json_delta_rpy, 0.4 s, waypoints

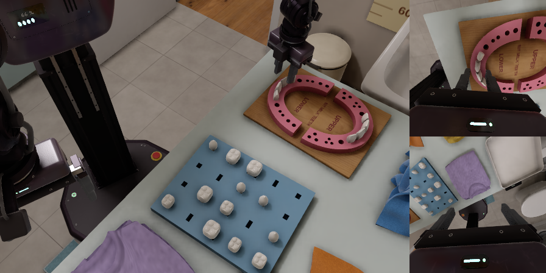R 487 -133 332, 1 1 -100, 1 -100 -1, 110. L 256 492 82, 0 0 -100, 99 17 0, 36. Base. Camera 788 -42 831, -50 27 -82, 49 87 -1

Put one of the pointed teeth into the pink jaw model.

{"right": {"position": {"x": 1.1, "y": 0.6, "z": -0.5}}, "left": {"position": {"x": 45.7, "y": -136.5, "z": 11.4}, "rotation": {"roll": 0.0, "pitch": 0.3, "yaw": 8.7}}, "base": {"forward": 0.0, "left": -0.1, "turn_left": 0.0}}
